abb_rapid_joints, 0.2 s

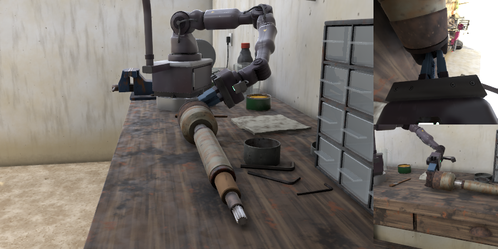R joints -3 85 -59 88 9 57 15, 227 -347 973, -76 -46 -46, -34 -32 88, 9. Camera 626 -1290 1169, -42 87 -25, 90 43 -2
MoveAbsJ [-3.0,85.4,-59.4,88.0,8.7,57.3,14.6], vmax, fine, tool0;
g_MoveTo 9.0;

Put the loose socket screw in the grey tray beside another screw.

MoveAbsJ [-3.3,85.2,-59.3,88.6,8.7,57.1,14.7], vmax, fine, tool0;
g_MoveTo 0.5;
